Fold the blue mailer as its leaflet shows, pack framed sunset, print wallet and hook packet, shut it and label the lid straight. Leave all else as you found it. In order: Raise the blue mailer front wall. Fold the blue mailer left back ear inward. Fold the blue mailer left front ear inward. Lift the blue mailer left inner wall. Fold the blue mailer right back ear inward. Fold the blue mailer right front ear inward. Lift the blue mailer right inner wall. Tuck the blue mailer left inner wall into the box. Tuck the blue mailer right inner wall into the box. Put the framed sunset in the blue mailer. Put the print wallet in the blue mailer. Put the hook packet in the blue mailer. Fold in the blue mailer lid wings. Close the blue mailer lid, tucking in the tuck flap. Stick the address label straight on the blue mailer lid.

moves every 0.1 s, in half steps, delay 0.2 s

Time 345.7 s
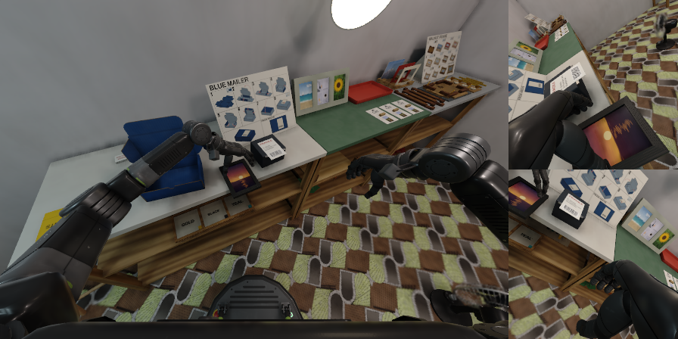C550 R578606327502600493474507596060t515509625i521584625m504584625r487585621l472587609e629582248 L483628362507599492410502455096t515512623i521394624m504394625r488393622l472396602e407591299 E500548

hold
Lt500501500
Lt500505499i500495498m500497499r500499499
Lt497512494i500486492m500490494r500494496l500497498
Lt501518488i500481488m500482488r500488492l500493495
Lt502519486i500484488m500482487r500480486l498485488
Lt500512489i500490490m500489491r500486489l498484486
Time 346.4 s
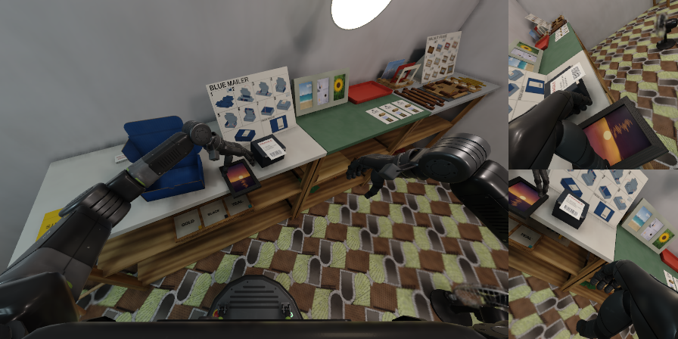C550 R578606327502600493474507596060t515509625i521584625m504584625r487585621l472587609e629582248 L483628362507599492411502455096t515517621i521388621m504390624r488391621l472395602e407591299 E500548

Lt500506494i500494494m500493493
Lt497502498r500495495
Lt500501499m500497498r500496497l499496495
L498504498t500497503i500504503m500504504r500503504l501502503
L498524498t501496505i500505505r500504504
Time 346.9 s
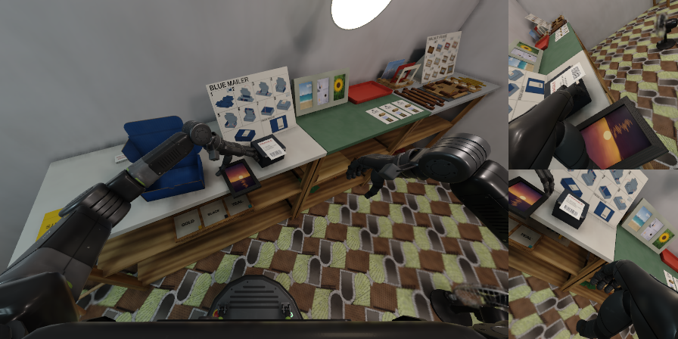C550 R578606327502600493474507596060t515509625i521584625m504584625r487585621l472587609e629582248 L483628362507599492411502455096t515536607i521370607m504371608r488372606l470378587e407591299 E500548

L498542498t500496504i500505504m500505504r500505504
L498552498t500496503i500504503m500503503r500503502
L498550500t500498501i500502501m500501501
L498544498t500501498
L498530500t500499500m500501500
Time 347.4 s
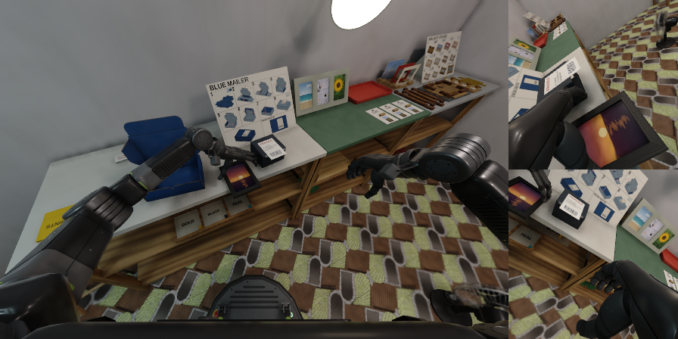C550 R578606327502600493474507596060t515509625i521584625m504584625r487585621l472587609e629582248 L483635362507599492411502455096t515532611i521376612m504375613r488375610l471382591e408593298 E500548

L498516498t500495503i500503502m500502501
Lt500490506i500506503m500504502
Lt500503499i500499500m500499500
Lt500500501i500501502m500503503r500504503l501502502
Lt500496503i500506505m500508506r500509507l501507506
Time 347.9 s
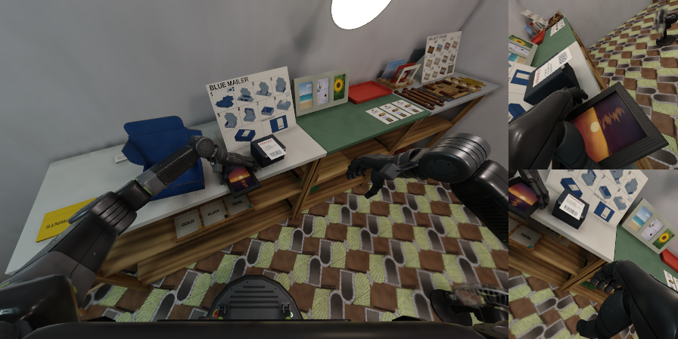C550 R578606327502600493474507596060t515509625i521584625m504584625r487585621l472587609e629582248 L483642362507599492411502455096t515526614i521380614m504378614r488376611l471381591e409596297 E500548

Lt500491506i500512508m500512508r500512508l501512509
Lt500491505i500512507m500512507r500512507l500510508
Li500501500m500506503r500506503l500505504
Lt500504497m500507503r500499499l500502502
Lt500499499i500505502m500503500r500501500l500503502
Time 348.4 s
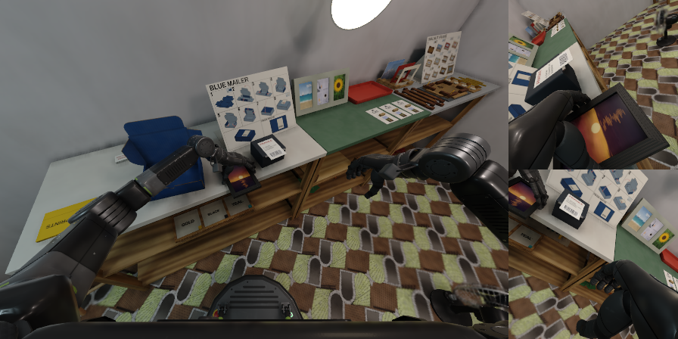C550 R578606327502600493474507596060t515509625i521584625m504584625r487585621l472587609e629582248 L483641362507599492411503455096t515522618i521387620m504385622r488387619l472392600e409596297 E500548

Lt500493502i500510505m500505501r500502501
Lt500486505i500512505m500507501r500502501
Lr500502501
Lt500488504i499514505m500508502r500504501l500501501
L498500498
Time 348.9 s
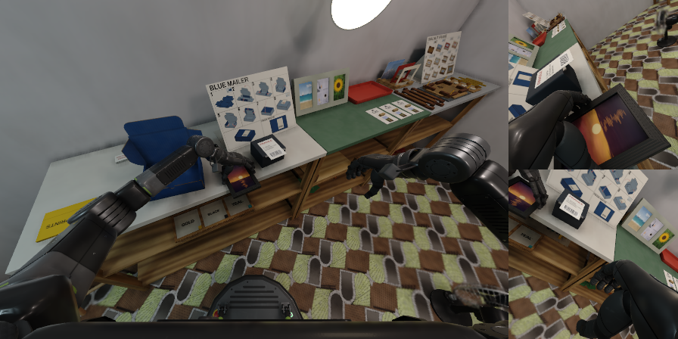C550 R578606327502600493474507596060t515509625i521584625m504584625r487585621l472587609e629582248 L483641362508599493411503455096t516520618i522388621m504388622r488388619l472396602e409596297 E500548

L500498498t499490503
L498494498
L498492498
Lt497490502
hold
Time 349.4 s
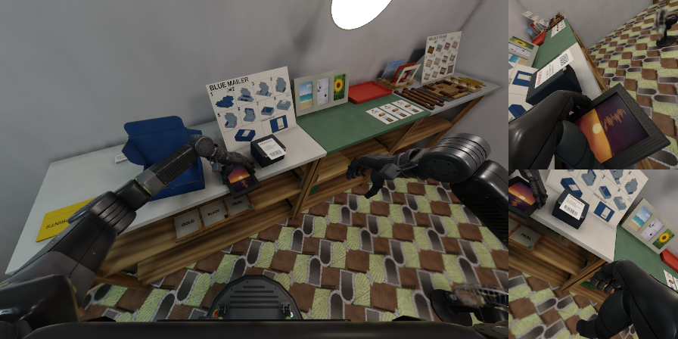C550 R578606327502600493474507596060t515509625i521584625m504584625r487585621l472587609e629582248 L483641362507599492411503455096t517520619i521388621m504388623r487389619l472397603e409596297 E500548

hold
L496456498502496500500t496491502
L494416494502490498500
L485396489506480496500
L479410481510470496500e447474484
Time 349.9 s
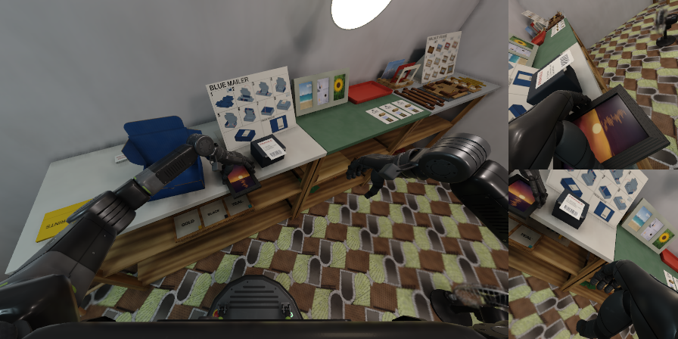C550 R578606327502600493474507596060t515509625i521584625m504584625r487585621l472587609e629582248 L483638362507599492411502455096t517519619i521388621m504388623r487388619l472397603e408595297 E500548

L473420479512462493500t496491502m501508502e443480477
L469424479514460493500
L461436482512460493500
L455450486512460493500
L444466491512460493500
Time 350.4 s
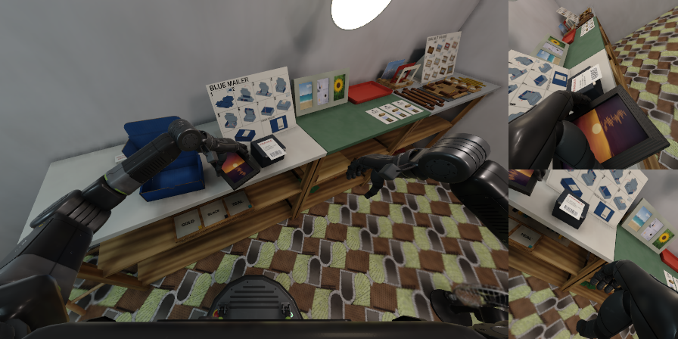C550 R578606327502600493474507596060t515509625i521584625m504584625r487585621l472587609e629582248 L479617359511599502425510435096t516519619i521388621m504388623r487388619l472397603e397589293 E500548

L436478495512460493500
L424488497512460493500t496492502r501505502
L420498500512462493500
L416504502512462495500
L416506502512460495500
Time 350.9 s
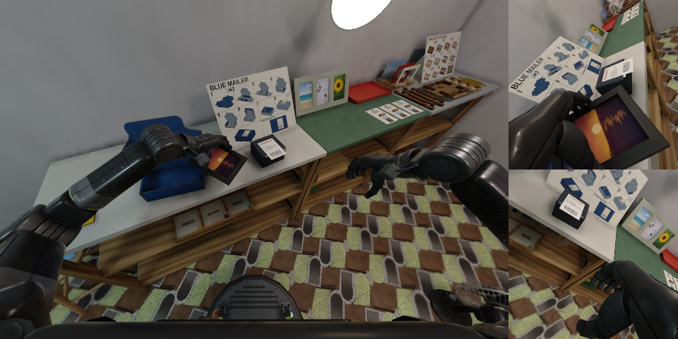C550 R578606327502600493474507596060t515509625i521584625m504584625r487585621l472587609e629582248 L466609357513598517451521415096t515520619i521388621m504388623r488388619l472397603e386589283 E500548

L416506502512460495500
L416506502512462493500
L416506502512462493500
L418504502512460495500t498492502i500512504r500506502e474494455
L418504504512460495500
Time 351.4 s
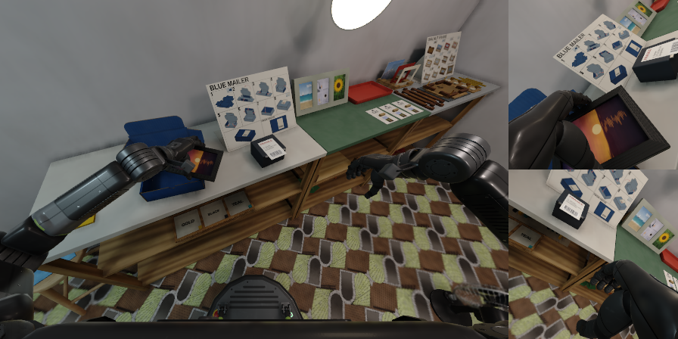C550 R578606327502600493474507596060t515509625i521584625m504584625r487585621l472587609e629582248 L445610357510595531482532407096t514520619i521389622m504389623r488389619l472397603e377589269 E500548

L418504504512460495500
L418508504512460493500
L424506503512464495500
L448502502508476498500
L476500501
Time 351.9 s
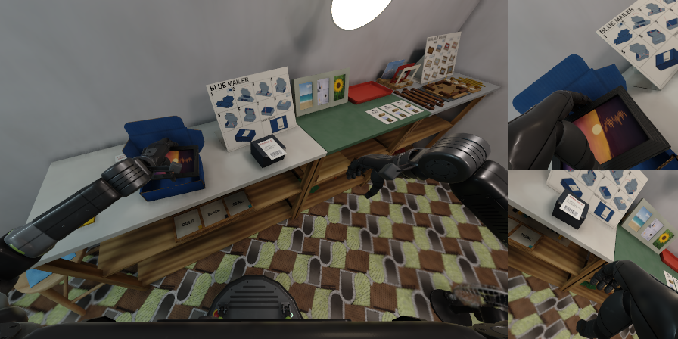C550 R578606327502600493474507596060t515509625i521584625m504584625r487585621l472587609e629582248 L425612357502591542515541410096t515521619i522389622m504389623r488389620l472397603e373589259 E500548

hold
Lt499492502i499512504
L502498500
hold
hold
L502500500
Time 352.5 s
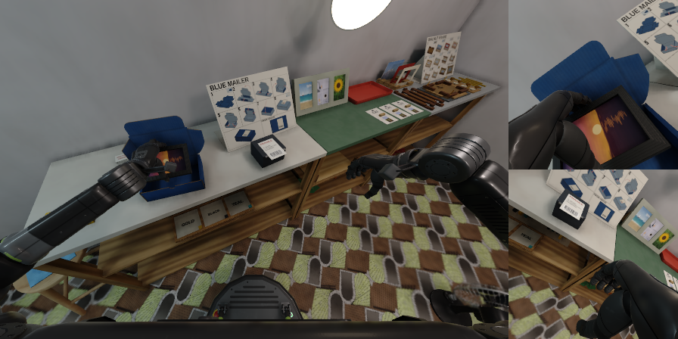C550 R578606327502600493474507596060t515509625i521584625m504584625r487585621l472587609e629582248 L418612358498589545524544414096t516521619i521389622m504389623r488390620l472397603e372589256 E500548

hold
hold
hold
L498520504506498502500
L498544508512498503500
L498564508510500502500
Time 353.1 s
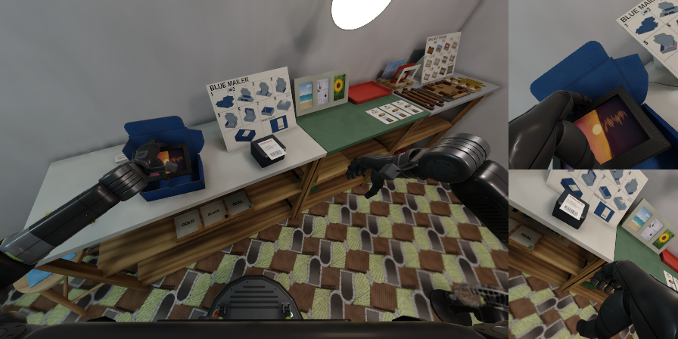C550 R578606327502600493474507596060t515509625i521584625m504584625r487585621l472587609e630582248 L419613358498589546524545414096t516521619i521389622m504390623r488390620l472397603e372589256 E500548

L498562506502500500500e510522490
L498562504488500497500
L500558504478500495500
L500546504480500495500
L500534502484500497500
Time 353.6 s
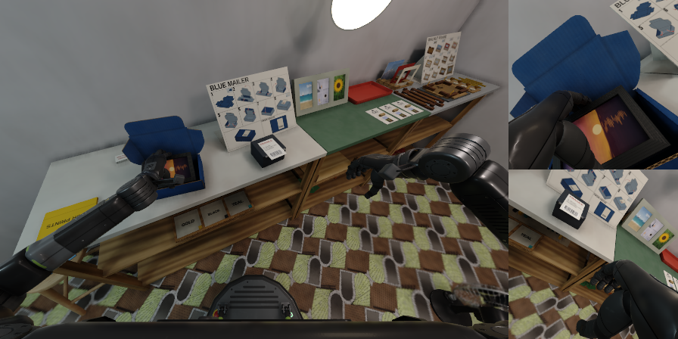C550 R578606327502600493474507596060t515509625i521584625m504584625r487585621l472587609e630582249 L418627359498589546525545414096t516521619i521389622m504390624r488390620l472397603e375595254 E500548

L500528500488500497500
L498524500490500496500i499511503r500506502
hold
L498514500t499493502i500509503m500505501r500504501
L498514500494500500500t499498501i500503502m500502501r500502501
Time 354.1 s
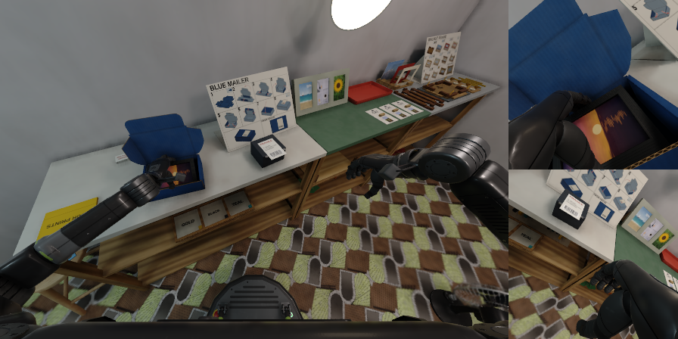C550 R578606327502600493474507596060t515509625i521584625m504584625r487585621l472587609e629582249 L418634360501593537526535410096t516521619i521388621m504390623r487390620l472397603e376596257 E500548

Lt500501499i500501500m500500499r500500499
Lt500502499i500500499m500499499r500499499l500498499
Lt499503498i500500499m500499499r500499499l500497498
Lt501504497i500499499m500498498r500498499l500497498
Lt503507495i500495496m500493495r501496497l501496497
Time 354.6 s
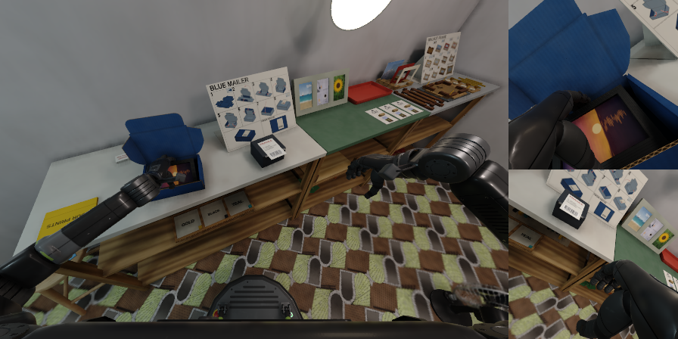C550 R578606327502600493474507596060t515509625i521584625m504584625r487585621l472587609e629582249 L418634360501593537526535410096t517521619i521386620m504388622r487387618l472396603e376596257 E500548

Lt500508495i500495496r500494496l500490493
Lt496508495
Lt495508495m500495498
Lt497505497m500498499l499496497
Lt499499500i500502501m500501500
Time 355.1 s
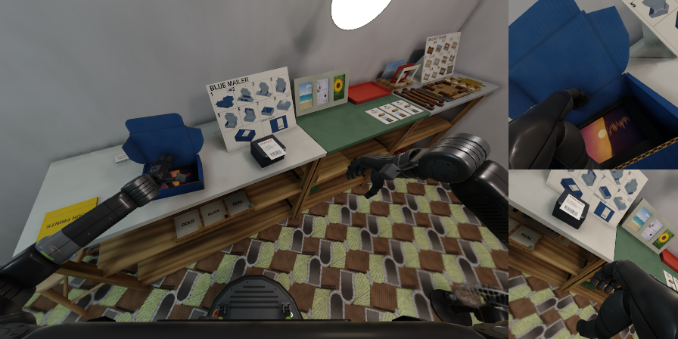C550 R578606327502600493474507596060t515509625i521584625m504584625r487585621l472587609e629582249 L418635360501593536526534410096t516522617i521382616m504384618r488383615l472387596e376596257 E500548

Lt500494502i499505502m500503501r500499500
Lt501491503i499507503
Lm500503502r500505504l500505504
Lt501497502r500505504l500506505
Lt501500500i500505503r500505503
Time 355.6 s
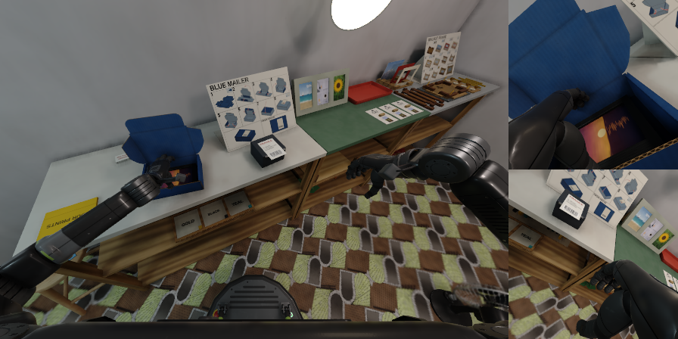C550 R578606327502600493474507596060t515509625i521584625m504584625r487585621l472587609e629582249 L418635360501593536526534410096t515515619i521383616m504386619r487383615l471385594e376596257 E500548

Lt500501499i500504502
L500504502502498500500t502503499i500503502m500498500r500499499l500499499
L500504504506498502500t500506498i500499500m500495498r500495496l500496496
L500504504506498502500t504509496i499496498m500493496r500492495l501495496
L500504502504500502500t504509495m500493496r500493495
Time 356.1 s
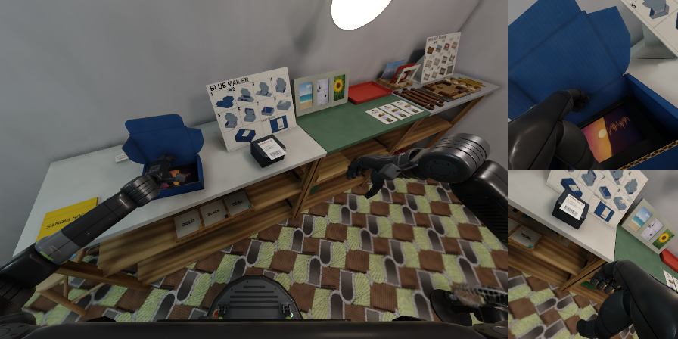C550 R578606327502600493474507596060t515509625i521584625m504584625r487585621l472587609e629582249 L418635360501593537526536410096t515517619i522385618m504386620r488387618l472391599e376596256 E500548

Lt500509494i500494496m500492496r500494496l500496497
Lt497509494i500493496m500493497r500494496l499496496
Lt496510494m500493497r500495497
Lt497509494i500494497m500493498r500495498
Lt500506496i500497498m500496499r500498499
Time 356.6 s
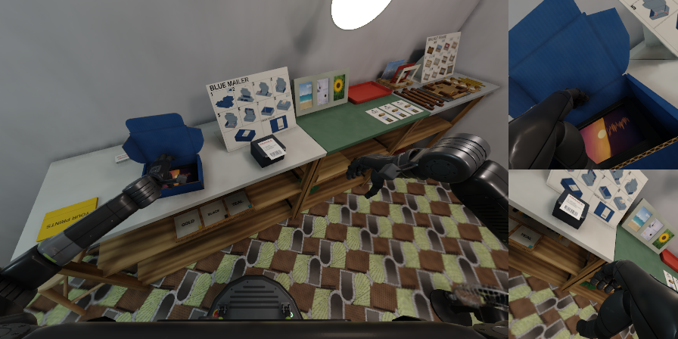C550 R578606327502600493474507596060t515509625i521584625m504584625r487585621l472587609e629582249 L418635360500592538525537411096t515522617i521382616m504382617r487380613l472385594e377597256 E500548

Lt501500500i500501500m500499500r500499500
Lt501494503i500504502m500502501
Lt501491504i500506503m500503501r500502502l500499499
L500504500496500498500t501490503i500506503m500503501
L500506498494500498500t501491503i500505503m500503502r500504503l500501501
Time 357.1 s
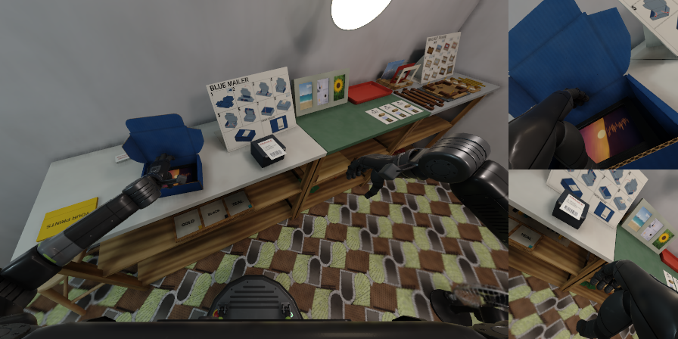C550 R578606327502600493474507596060t515509625i521584625m504584625r487585621l472587609e629582249 L418635360500592539525538411096t514519618i521384617m504382617r488380613l472386595e377597256 E500548

L500506498494500498500m500503502r500506504l499503503
L500504498494500498500t501493502i500503501l499504503
L500504498494500498500t501493502i500503501m500503501r500505503l500504503
L500506498492500498500t501496501i500501501m500502501
L500506500492500498500t501494501i500502501m500502501
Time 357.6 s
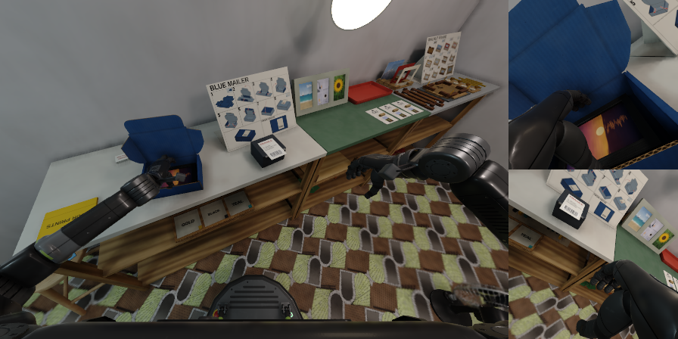C550 R578606327502600493474507596060t515509625i521584625m504584625r487585621l472587609e629582249 L418635359502594533526532409096t514512621i521391620m504386619r488387618l472390598e376596257 E500548

L500506502490498498500t501494501
L500508504488498499500t501492502i500504502m500503502r500503502l500503502
L500508504488498497500
L500508506488500497500t501491502i500503502m500503502r500503502l500503502
L498506506490500498500t501492502i500503502m500503502r500503501l500502501
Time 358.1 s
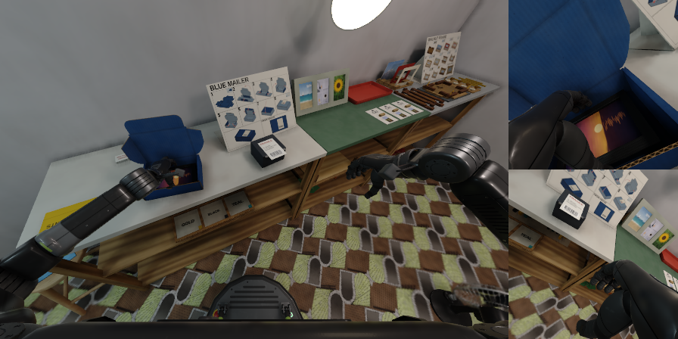C550 R578606327502600493474507596060t515509625i521584625m504584625r487585621l472587609e629582249 L418637359504597524527522406096t515510622i521394622m504390621r488390620l472393600e376595259 E500548

Lt501487504i500507504m500507504r500505501l500504502
Lm500506503r500506500l500504502
Lt500490503i500507503m500506502r500505500l500503502
Lt500512497i501494498m500497499r500497500l500500501
L500500502500500500500t500515496m500496499l500499500
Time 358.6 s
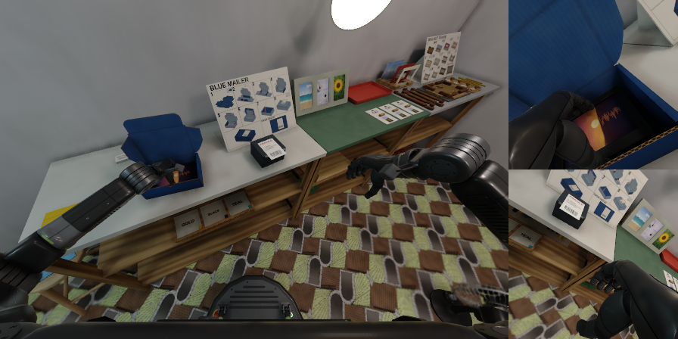C550 R578606327502600493474507596060t515509625i521584625m504584625r487585621l472587609e629582249 L418637360506598518527516405086t515501626i521402626m504398626r488398622l472398603e377594262 E500548

Lt500516495l500497499
L500498500t500510496
Lt500506498
Lt501503499i500496499
Lt502501500
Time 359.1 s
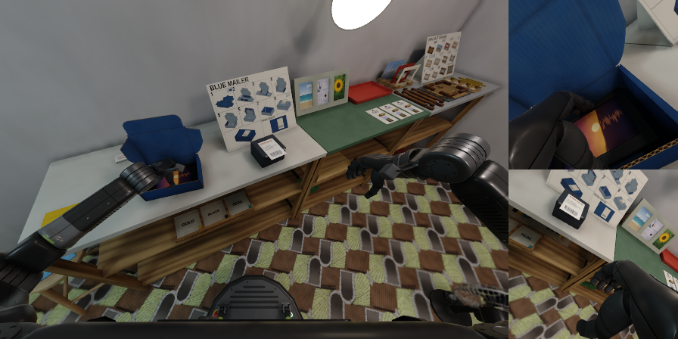C550 R578606327502600493474507596060t515509625i521584625m504584625r487585621l472587609e630582248 L419638359506598518527516405096t515516621i521399626m504395625r488394622l472397603e377594262 E500548

L498476500t501498500m500499500
L496442500502500500500t501497501
L496412502506500502500t499496502
L498404502506500502500t501497502
L500424500506500502500t499498501
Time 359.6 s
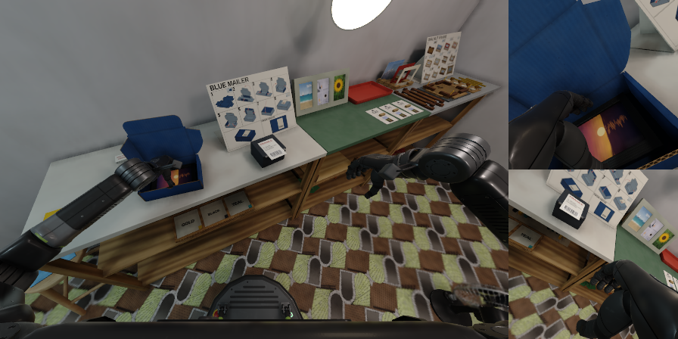C550 R578606327502600493474507596060t515509625i521584625m504584625r487585621l472587609e630582248 L418631360505598519527517405096t516514622i521395624m504395625r488394622l472397603e376593262 E500548

L500460500
hold
hold
L500500500
Lm500501500l500501501
L491494486490498498500t500494501i500505501m500507500r500506500l500505503
